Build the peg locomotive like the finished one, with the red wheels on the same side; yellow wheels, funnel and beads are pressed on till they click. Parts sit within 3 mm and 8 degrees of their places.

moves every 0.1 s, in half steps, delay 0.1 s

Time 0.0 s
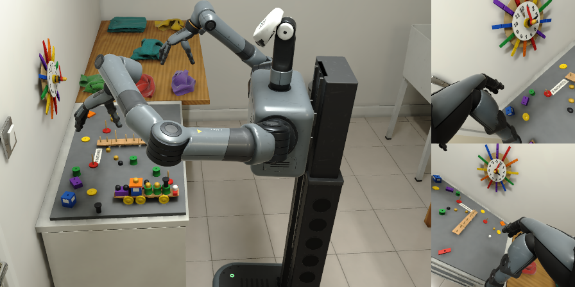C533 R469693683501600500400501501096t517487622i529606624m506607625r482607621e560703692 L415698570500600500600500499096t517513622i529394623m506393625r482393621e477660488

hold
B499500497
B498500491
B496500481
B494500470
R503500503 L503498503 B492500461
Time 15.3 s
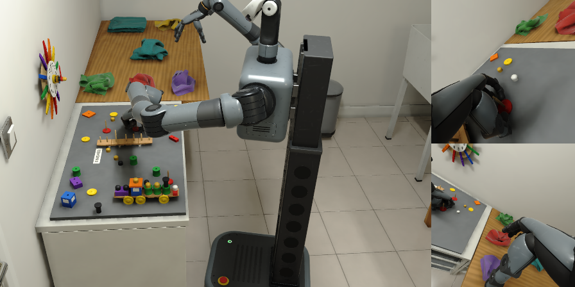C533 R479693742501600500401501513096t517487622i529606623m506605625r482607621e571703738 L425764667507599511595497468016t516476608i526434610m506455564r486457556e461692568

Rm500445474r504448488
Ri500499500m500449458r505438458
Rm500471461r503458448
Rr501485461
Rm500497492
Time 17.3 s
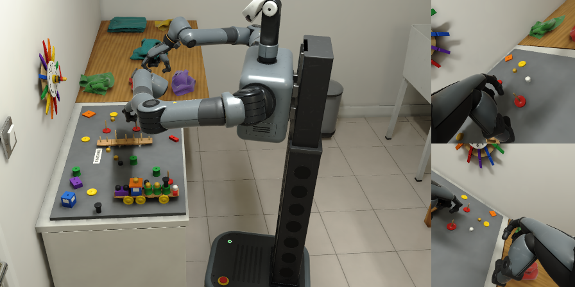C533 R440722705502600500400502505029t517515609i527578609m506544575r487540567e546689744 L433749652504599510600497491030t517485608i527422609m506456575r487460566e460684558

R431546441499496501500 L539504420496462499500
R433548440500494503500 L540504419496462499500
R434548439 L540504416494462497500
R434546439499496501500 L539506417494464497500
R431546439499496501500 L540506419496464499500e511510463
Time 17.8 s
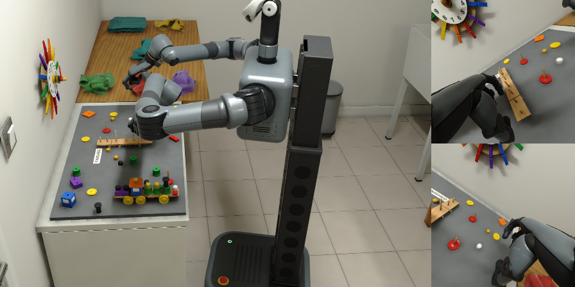C533 R423733690501600500400501501030t517515608i527578609m506544575r487540567e524703737 L442750632502600508597496523030t517485608i527422609m506456575r487460567e461682546

R430548440500496503500 L540506419496462499500
R433548440500496503500 L540506419493462499500
R434548439499496501500 L539504417493462499500
R433548440499496501500 L540504419496462499500e509478465
R434544441 L540506419496462499500e505452472
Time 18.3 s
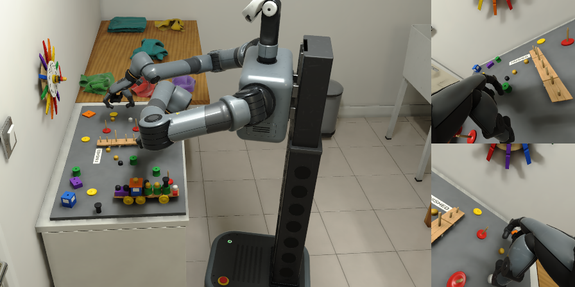C533 R403747672501600500400501497030t517515608i527578609m506544575r487540567e506711722 L454751608500600505581497558030t517485608i527422609m506456575r487460567e465682536

R443542447501498501500 L539504417494462497500e507448476
R460538464e476508468 L539504420494462497500e511454474
R479532482500498503500e486510478 L540504419496462499500e514462472
R493516493 L539504420496464499500e518460470
L537504425496466499500e521476470
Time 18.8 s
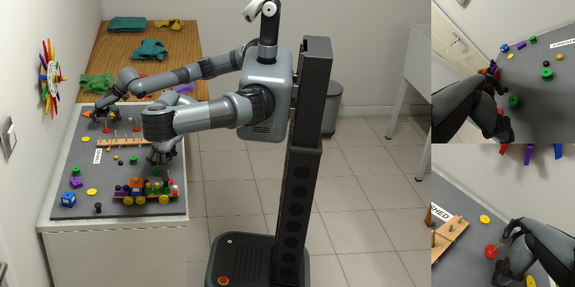C533 R396755665500600501400500495030t517515608i527578609m506544575r487540567e499713713 L464752588500600502559498580030t517485608i527422609m506456575r487460567e469669528

R500502500500500500500 L528512443496474499500
L517520466497484497500
L507514484
hold
R501498501
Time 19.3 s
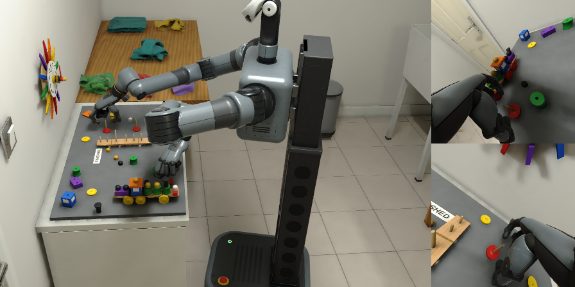C533 R396755665500600501400500495030t517515608i527578609m506544575r487540567e499713713 L468754580501600500548499588030t517485608i527422609m506456575r487460567e471670524

hold
hold
hold
R500504494
R500510489503498500500
R500522492
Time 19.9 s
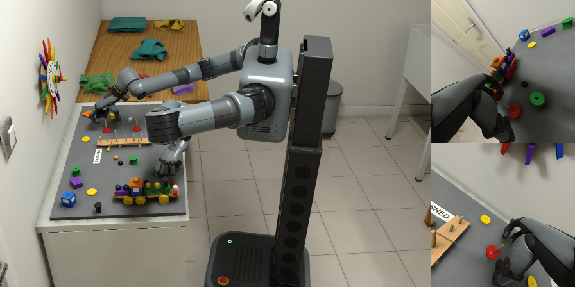C533 R396756664500600501400500495030t517515608i527578609m506544575r487540567e499714712 L468754580501600500548499588030t517485608i527422609m506456575r487460567e471670524

R500532497
R501536499
R500530500
R500520500
R501510499
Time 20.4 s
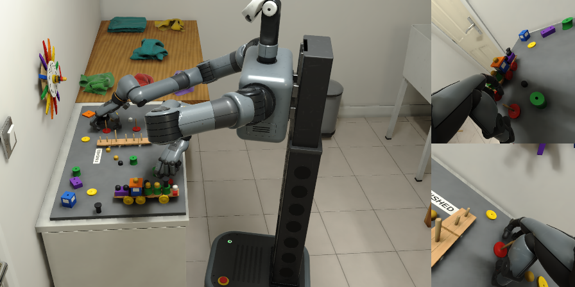C533 R396764663500600502400500494030t517515608i527578609m506544575r487540567e499716710 L468754580501600500548499588030t517485608i527422609m506456575r487460567e471670524

hold
R500502500
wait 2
Rt500503499i500497500
Rt500505500i499495500
hold
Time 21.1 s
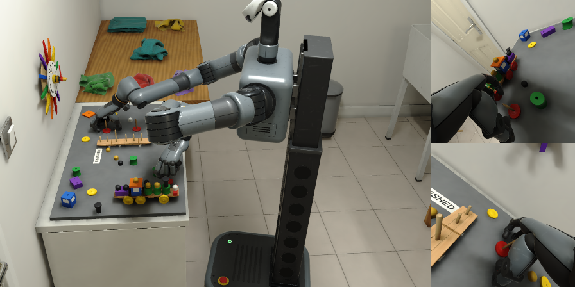C533 R396764663500600502400500494027t517517608i527576609m506544575r487540567e499717710 L468754580501600500548499588030t517485608i527422609m506456575r487460567e471670524

Rt500504500i499495500
Rt500503500i499495500
Ri499495500
Rt500502500i500495500
Rt500503500i500495500
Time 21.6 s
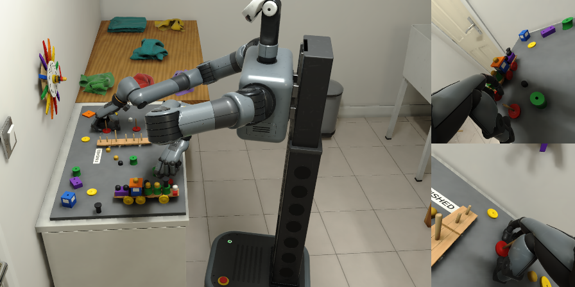C533 R396764663500600502400500494019t517521608i526570609m506544575r487540567e499717710 L468754580501600500548499588030t517485608i527422609m506456575r487460567e471670524

Ri500495500
R500500500t500501499i500498499r500500499
Rt501504498i500496497m500500498r500500497
Rt501508497i499492496m500500497
Rt501509498r500500497
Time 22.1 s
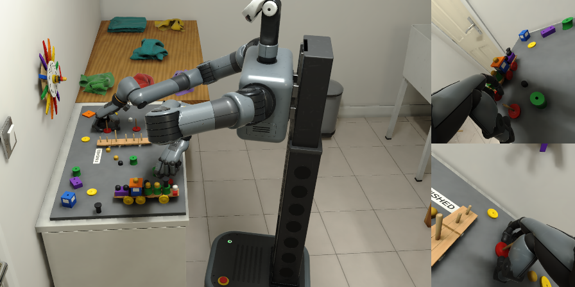C533 R396764663500600502400500494016t517523607i526567608m506544573r487540565e499717710 L468754580501600500548499588030t517485608i527422609m506456575r487460567e471670524

Rt501510497i499490496m500500497r500500497
Ri499489496m500500497r500500497
Rm500500497r500500497
Rt502509497m500500497r500500497
hold
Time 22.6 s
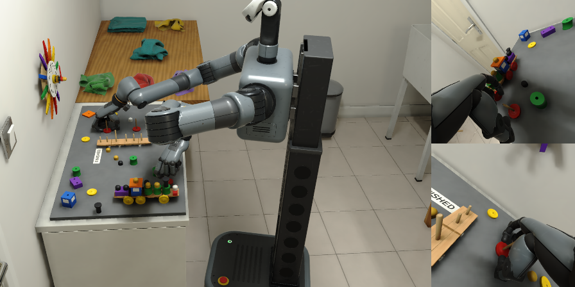C533 R396764663500600502400500494015t516524608i526567609m506544569r487540561e499717710 L468754580501600500548499588030t517485608i527422609m506456575r487460567e471670524

Rm500500497r500501497
hold
R500498500m500500497
R500482500r500501499
R506460500
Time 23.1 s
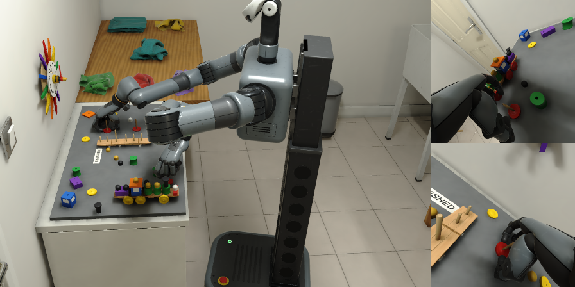C533 R396763663500600502400500494015t516524608i526567609m506544565r487542557e499716710 L468754580501600500548499588030t517485608i527422609m506456575r487460567e471670524

R524440495500496500500m500501499r500501499
R545434491500492500500
R566450486500486500500
R583472483499484499500e543494545
R585494482500484497500
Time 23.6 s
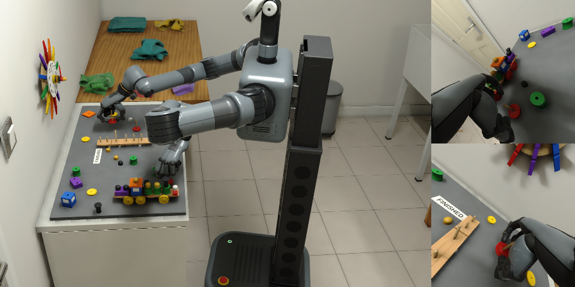C533 R408750661500600502401500487016t516524608i526567609m506545564r486542556e506714720 L468754580501600500548499588030t517485608i527422609m506456575r487460567e471670524

R578514483501486499500
R556538488500490500500
R532552493499494499500
R514550497
R504538499
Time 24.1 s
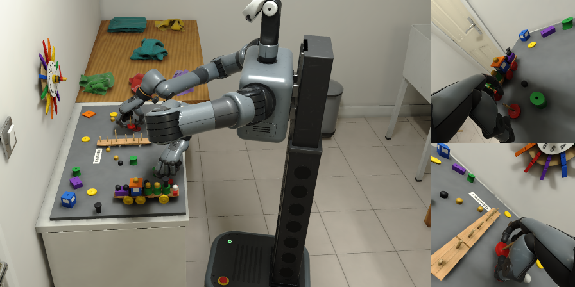C533 R423758658500600501402500478016t516524608i526567609m506545564r486542556e515718724 L468754580501600500548499588030t517485608i527422609m506456575r487460567e471670524

R501522499
hold
hold
hold
R497506500
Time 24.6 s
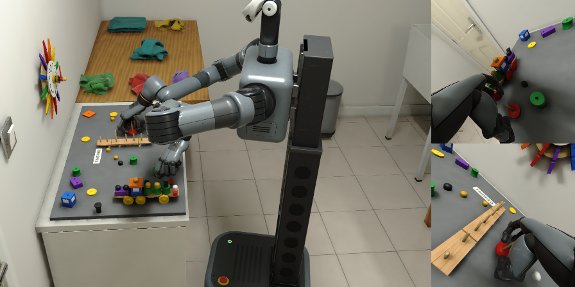C533 R423762658500600501402501478016t516524608i526567609m506545564r486542556e516719723 L468754580501600500548499588030t517485608i527422609m506456575r487460567e471670524

R497512500
R499512499
R500508500
hold
hold
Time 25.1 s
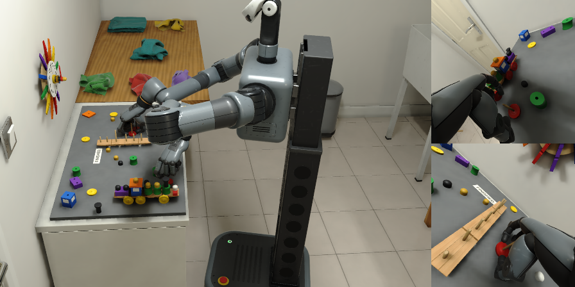C533 R423764658500600501402501478016t516524608i526567609m506545564r486542556e516719723 L468754580501600500548499588030t517485608i527422609m506456575r487460567e471670524

hold
Rt501505499i499494498 L500526503500498500500t500495500i499505500
Rt501500500i500499500 L499548504500496500500
Rt500499500i500501500 L499548504i499505500
Rt500498500i500502500 L499536501t500497500i499505500
Rt500497500i500503500 L500522500t500497500i499505500
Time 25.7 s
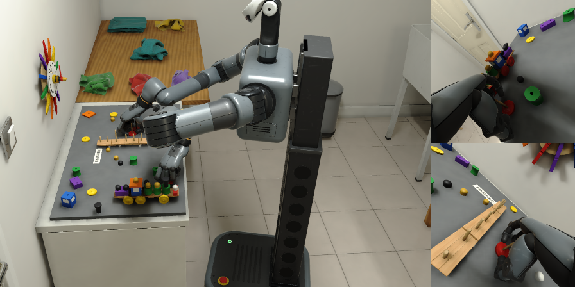C533 R423764658500600501402501478017t516523608i526568609m506545564r486542556e516719723 L468764580501600500546500589022t517480608i526428609m506456575r487460567e469676527

R500496500t500496500i500503500 L500510500i499505500
R500476500t500496500i500505500m500499504r500499504 L500504500t500497500i499505500
R499450501m500499507r500498506 Lt500501500i500501500
R496426513500498500500m500499507r500498508 Lt501498499i500503499m500500499r500500499
R493416530t501500500m500500506 L501498499t501494498i500506497m500500497r500500497
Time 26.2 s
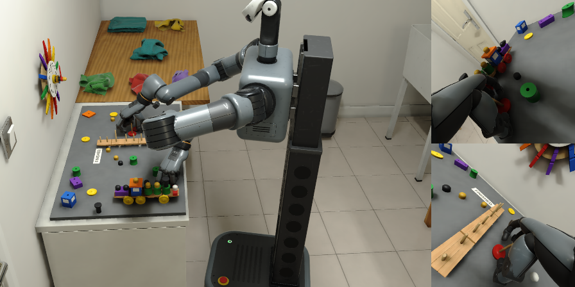C533 R422754659500600501403500477024t516518608i526574610m506544570r487540562e515716724 L468765580501600500546499589018t517479608i526433609m506456574r487460566e469677527

R487428557500498500500m500500504r500500504e502452533 L501476501t501491497i499508496
R481448582500498500500m500500503 L497452509500504500500m500500497r500500497
R477464598500496500500 L491442533500514500500t501490497i499510496m500500497r500500497
R474472601r500500501 L482442558500524500500m500500497r500500497
R473476602501498499500 L475462574500532500500m500500497r500500497
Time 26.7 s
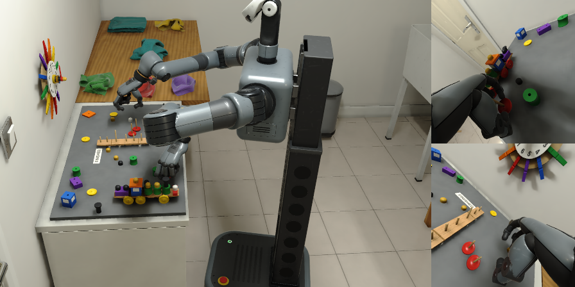C533 R417741681500600501403501475024t517518608i526574610m506543574r487540566e518705733 L466754587501600500555499583015t517476608i526433609m506456569r487460561e468670529

R474476601501498499500 L473486582500536500500i499511496m500500497r500500497
R476478596500498500500 L471496587500536500500
R478480588501498501500 L471496587500536500500m500500497r500499498
R485484569501498501500 L473496585500538500500
R491488547500498500500 L473496585501538501500
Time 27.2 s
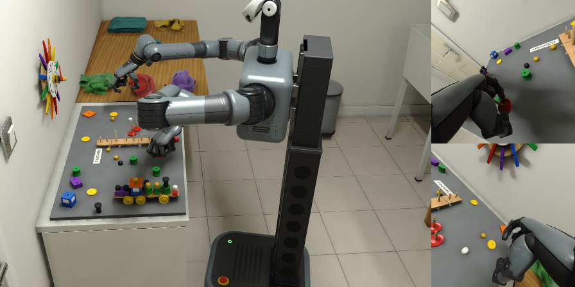C533 R410735705501600502404501473024t517518608i526574610m506543574r487540567e520698736 L458751610501600499580499560015t517476608i526433609m506456565r487459558e461670546

R495492523 L473496585501536501500m500499498r500499499
L471496584501536501500
Rm500500501 L471496584503538500500
L473496585503538500500
L473496585501536501500
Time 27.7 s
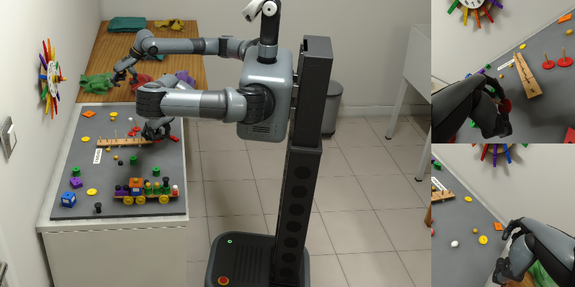C533 R409734708501600502404501472024t517518608i526574610m506543575r487540567e519697736 L450750634501600499596499528016t517476608i526433609m506455563r487458557e459669560

L473496585501536501500
L473496585503536500500
L471496584503538500500
L470496585503538500500
R500500500 L471498584501536501500
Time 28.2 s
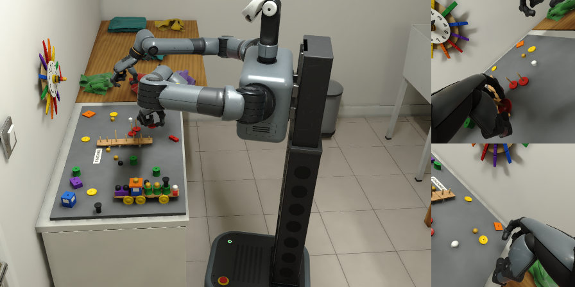C533 R410734708501600502404501472024t517518608i526574610m506543575r487540567e519697736 L442749657501600500600499493016t517476608i526433609m506455563r487458557e459670572

L471498584501536501500
L470498585503538500500
L471504584503536500500
L474516578503534500500
L478536560501526501500
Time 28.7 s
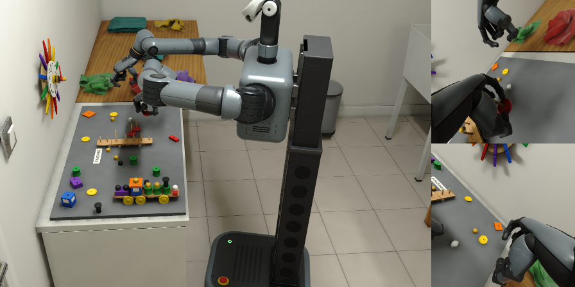C533 R409734708501600502404501472024t517518608i526574610m506543575r487540567e519697736 L434750678500600500593499463016t517476608i526433609m506455563r487458557e462675585

L486554537501516501500
L492556517503508500500
L497546503
L500526497
hold
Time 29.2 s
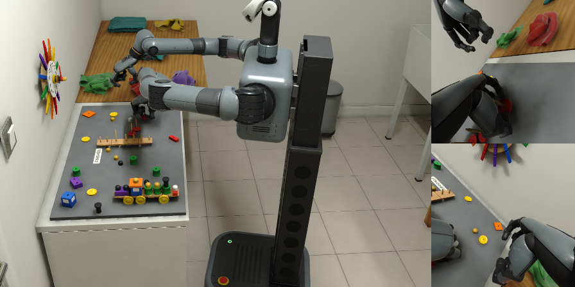C533 R409734708501600502404501472024t517518608i526574610m506543575r487540567e519697736 L432762685500600500588500453016t517476608i526433609m506455563r487458557e464682590

R500500500 L499502499500500500500
L499500499
hold
hold
hold
L499504501499500496500
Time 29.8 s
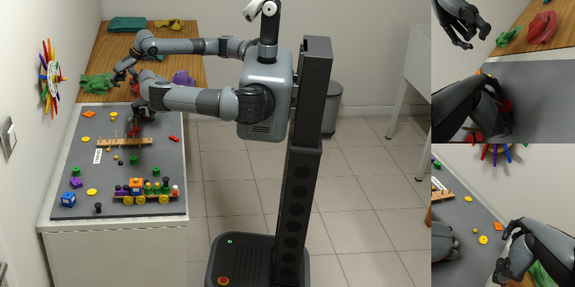C533 R409734708501600502404501472024t517518608i526574610m506543575r487540567e519697736 L432762685500600500588500453016t517476608i526433609m506455563r487458557e464682590

L497510503496500493500
L500510503
L501506501
hold
hold
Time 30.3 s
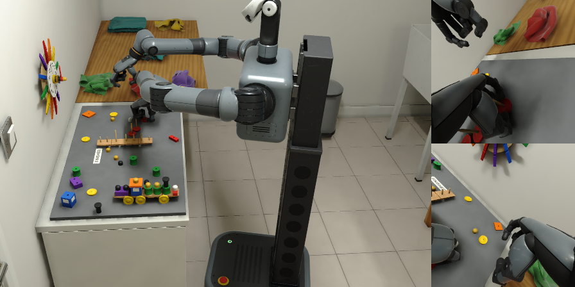C533 R409734708501600502404501472024t517518608i526574610m506543575r487540567e519697736 L431764686503600498588496453016t517476608i526433609m506455563r487458557e465684591

Lt501493497i499508496r500499499
Lt501498499i500503499r500499500
Lt500501500i500499500r500501500
Lt500502500r500501501
Lt500503500i500497500
Lt500503500i500495500m500500501r500500501
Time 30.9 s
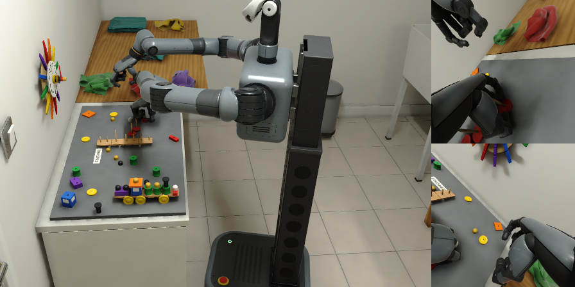C533 R409734708501600502404501472024t517518608i526574610m506543575r487540567e519697736 L431764686503600499588496453018t517478608i526432609m506455563r487458557e465684591

Lt500504500i500494500m500501505r500501505
Lm500500506r500502506
Lm500500506r500501506
Lm500500506r500500505
L500496500m500500505
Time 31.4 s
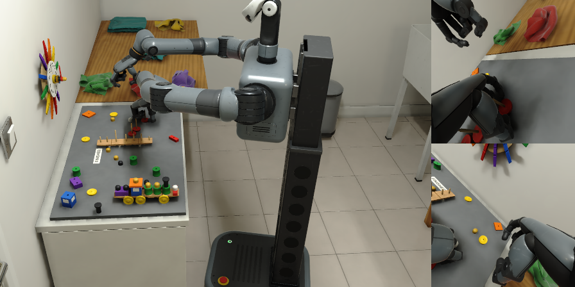C533 R409734708501600502404501472024t517518608i526574610m506543575r487540567e519697736 L431764686503600499588496453025t517482608i526426609m506456570r487460564e465684591

L500476497m500500504r500500502
L500450494m500500502
L498424487
L497406475
L495402465e484452451
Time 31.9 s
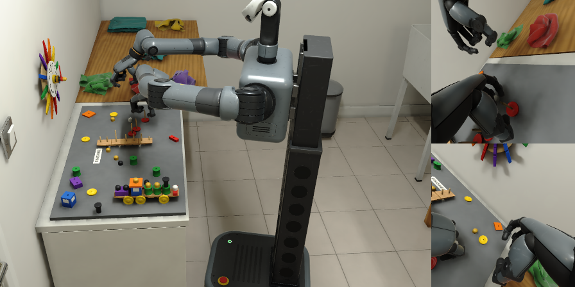C533 R409734708501600502404501472024t517518608i526574610m506543575r487540567e519697736 L431749683503600499588497453025t517482608i526426609m506456575r487460566e462675586

L495410462
L497432469
L497454480
L498478490
hold
